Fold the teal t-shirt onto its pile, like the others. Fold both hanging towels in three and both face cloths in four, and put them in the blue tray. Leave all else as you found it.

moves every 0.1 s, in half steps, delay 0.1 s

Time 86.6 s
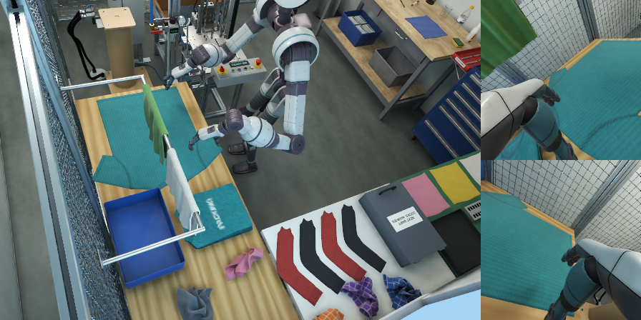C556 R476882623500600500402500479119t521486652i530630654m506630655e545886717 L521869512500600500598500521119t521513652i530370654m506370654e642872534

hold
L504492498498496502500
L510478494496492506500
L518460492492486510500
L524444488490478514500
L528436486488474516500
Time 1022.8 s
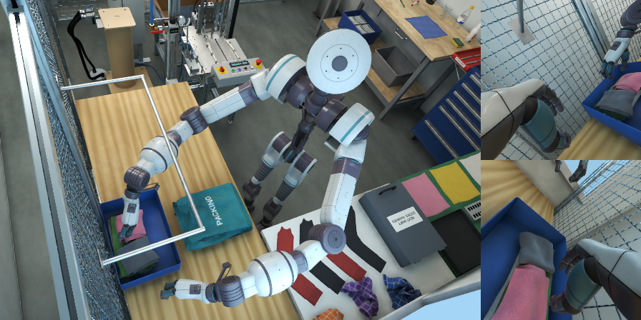C556 R438883399467594491510494401061t521517653i530599655m505599654e503840528 L501849323466594500594534500051t521477653i530406654m506407654e644810371

R480518524500474506500
R486514518502482504500
R492506508502490502500
hold
hold
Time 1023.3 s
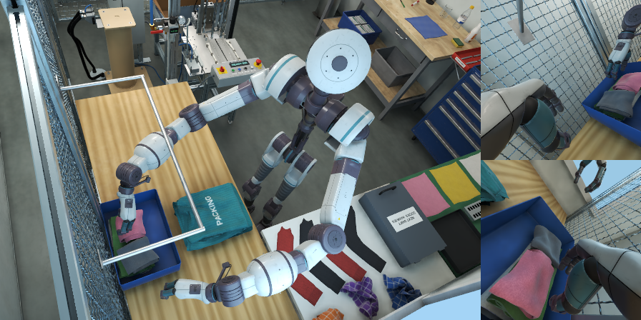C556 R433887404465592485530496405061t521517653i530599655m505599654e501839530 L501849323466594500594534500051t521477653i530406654m506407654e644810371

R500500500
hold
R500506502
R502512504
R504518506
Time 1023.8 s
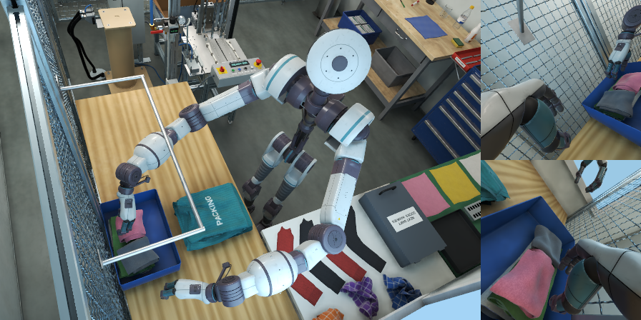C556 R433888405465593485530496405061t521517653i530599655m505599654e501839530 L501849323466594500594534500051t521477653i530406654m506407654e644810371

R506520508
R506524508500500498500
R504524508
R504520506
R504514504
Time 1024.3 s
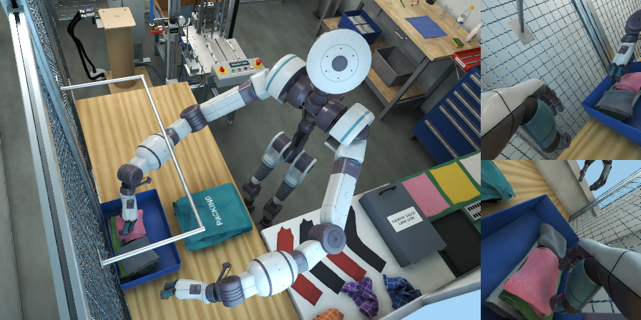C556 R434893407466593485530496405061t521517653i530599655m505599654e503841531 L501849323466594500594534500051t521477653i530406654m506407654e644810371

hold
hold
hold
R500504500
R500508500
R500512500
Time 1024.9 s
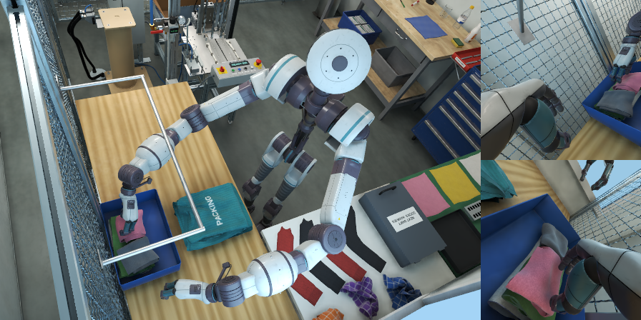C556 R435895407466593485530496405061t521517653i530599655m505599654e503842532 L501849323466594500594534500051t521477653i530406654m506407654e644810371

R500512500
R500512500
R500512500
R500512500
R500512500
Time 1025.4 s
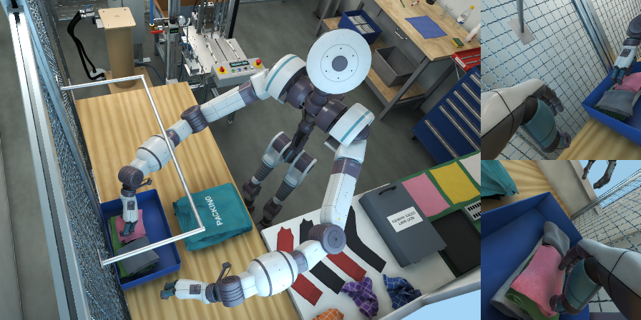C556 R435898407466593485530496405061t521517653i530599655m505599654e504843531 L501849323466594500594534500051t521477653i530406654m506407654e644810371

R500512500
R500512500
R500512500
R500512500
R500500500
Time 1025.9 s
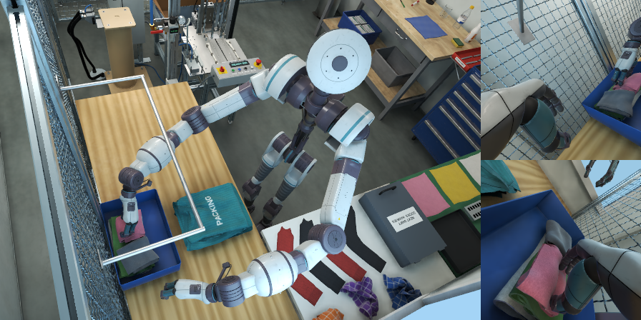C556 R435901407466593485530496405062t521517653i530599655m505599654e505844531 L501849323466594500594534500051t521477653i530406654m506407654e644810371

R500494500t500499501
hold
hold
Ri500499500
hold
R498500500
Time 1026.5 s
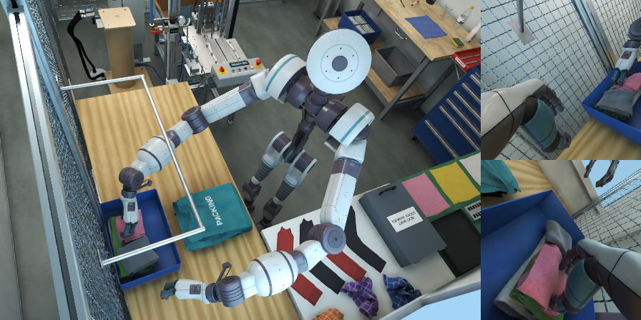C556 R435901407466593485530496405062t521517654i530599655m505599654e505844531 L501849323466594500594534500051t521477653i530406654m506407654e644810371

R488500496
R474500490
R466500486t500500499
R464500486
R464500486
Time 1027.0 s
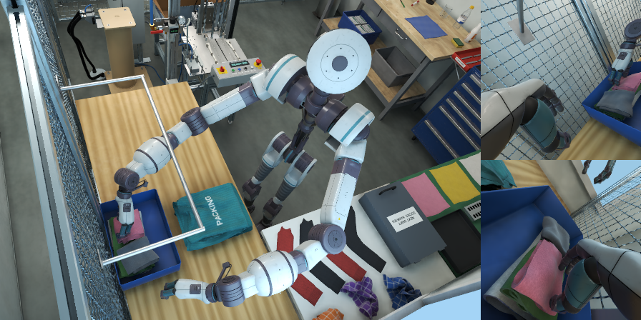C556 R430900405466593485531496405062t521517653i530599655m505599654e504841526 L501849323466594500594534500051t521477653i530406654m506407654e644810371

R464498486
R464498486i500500499
R464498486i500501500
R464500486i500501500
R458500485
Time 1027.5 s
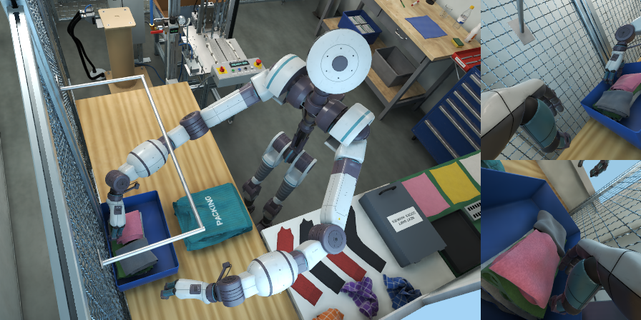C556 R421901401467593485531496405062t521517653i530599654m508598653e503834514 L501849323466594500594534500051t521477653i530406654m506407654e644810371

R460500490m498503502
Rm494505503
Rm492505503
R470502492498510504500m491506503
Rm490506503
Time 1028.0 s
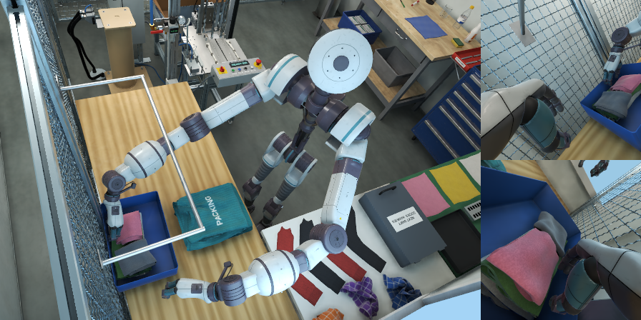C556 R420900401468593484535496406061t521517653i530599655m512596653e503828506 L502848323465594500594535500051t521477653i530406654m506407654e644810371

Rm489506503
Rm488506503
R476504494m487507503
R486504498m487507503
R494500500m487508503
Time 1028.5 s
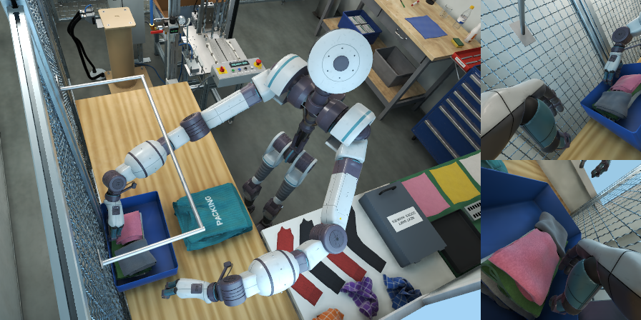C556 R421900401468593484535496406061t521517653i530599655m509597654e503829508 L502848323465594500594535500051t521477653i530406654m506407654e644810371

R502492502
R504480502m490507502
R504466502
R508452504m495505500
R514446508
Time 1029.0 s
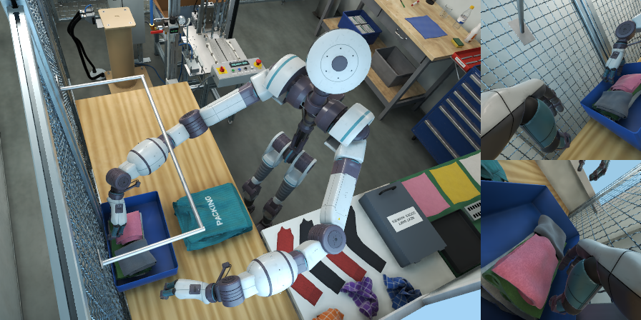C556 R424895402466593485532497405063t521517653i530599655m499602656e502835517 L501848323465594500594535500051t521477653i530406654m506407654e644810371

R518444510m500503499
R522446510m506497499
R516458506m508495498
R508480502
Rm503497499
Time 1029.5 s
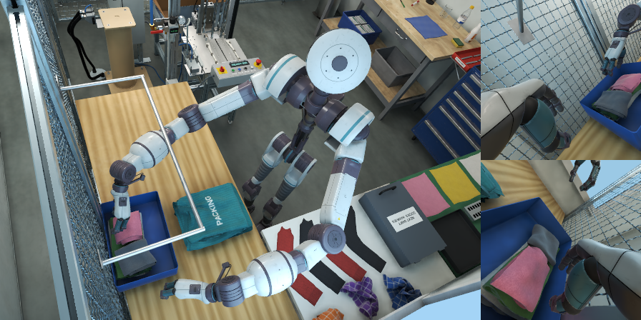C556 R428883404465593485530496405063t521517653i530599655m504601655e500836526 L501849323466594500594534500051t521477653i530406654m506407654e644810372

hold
hold
hold
R500496500
R500494500
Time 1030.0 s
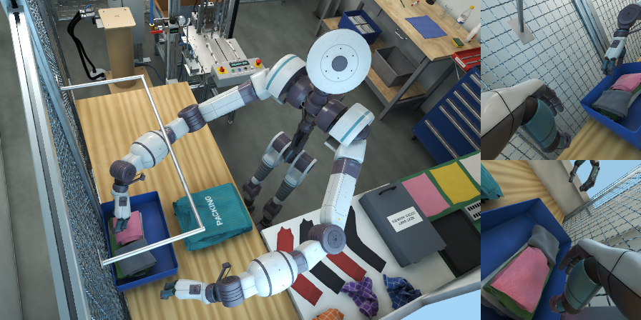C556 R428883404466593485530496405062t521517653i530599655m506599654e500836527 L501849323466594500594534500051t521477653i530406654m506407654e644810371

R500494498
hold
hold
hold
R502496500500506498500t500502500i500498500m500498500e496496508
R504494500500514496500t500505500i500494500m500495500
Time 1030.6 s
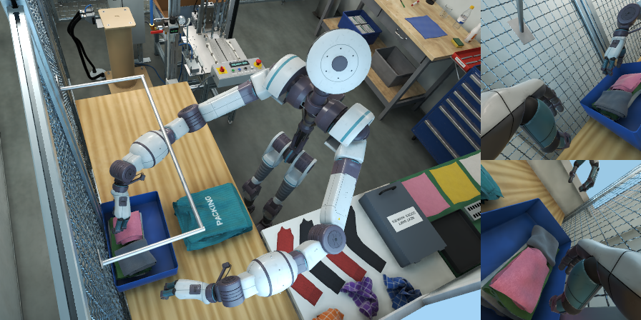C556 R428882404466593485530496405062t521517653i530599655m506599654e500836526 L501849323466594500594534500051t521477653i530406654m506407654e644810371

R508494502498522494500t500509500i500491500m500492500
R512496502496530492500t500511500i500490500m500490500
R512496500496532492500t500510500i500489500m500489500
R510496500498532492500t500508500i500495500m500496500
R510498500498532492500t500501500i500496500m500496500
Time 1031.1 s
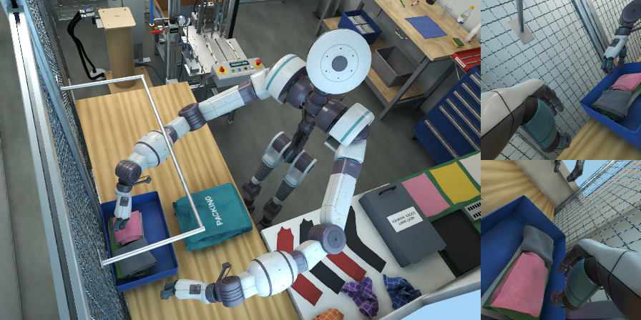C556 R430881404469594490509493401039t522528653i530587655m506588654e500838530 L501849323466594500594534500051t521477653i530406654m506407654e644810371

R510498500498534492500t500502500m500498500
R508498500498534492500t500499500m500499500
R506498500496532492500t500507499i500494499m500498500
R504498498496532492500t500501500i500499500m500499500
R502498498498532492500t500502500i500498500
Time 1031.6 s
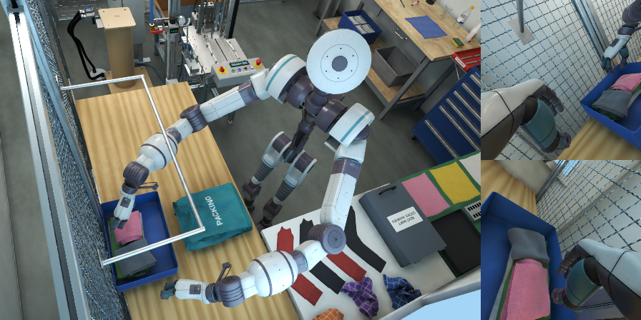C556 R433881405475597497478491403031t522532653i530583654m506584654e503842531 L501849323466594500594534500051t521477653i530406654m506407654e644810371

R502500498498532492500t500499501i500503501
R502500498496532494500i500502500
R500502498494532496500
R500502498494534496500
R500504498494534496500
